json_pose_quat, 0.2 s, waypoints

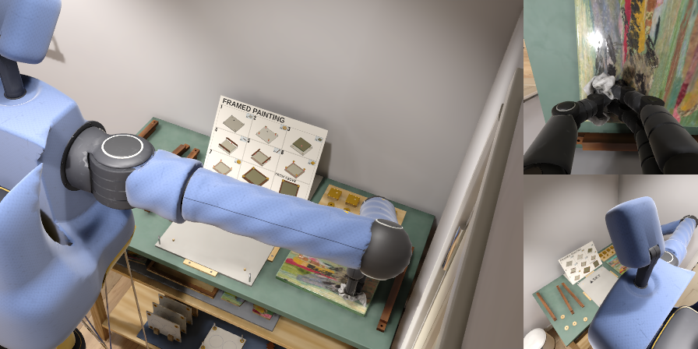R 481 -729 41, 0 -1 -100, 100 -4 0, 0, tips 0 -10 177, 15 3 178, -15 4 178. Base. Camera -647 -852 1571, 66 27 -70, 42 -91 5
{"arm": {"position": [0.481, -0.729, 0.041], "rotation": [0.003, 0.721, 0.693, -0.002], "gripper": 0.000, "thumb": [0.000, -0.010, 0.177], "index": [0.015, 0.003, 0.178], "middle": [-0.015, 0.004, 0.178]}, "base": [0.000, 0.000, 0.000]}

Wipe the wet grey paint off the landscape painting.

{"arm": {"position": [0.450, -0.723, 0.037], "rotation": [-0.001, 0.718, 0.696, -0.003], "thumb": [0.000, 0.011, 0.167], "index": [0.015, -0.012, 0.170], "middle": [-0.015, -0.012, 0.170]}, "base": [0.000, 0.000, -0.001]}
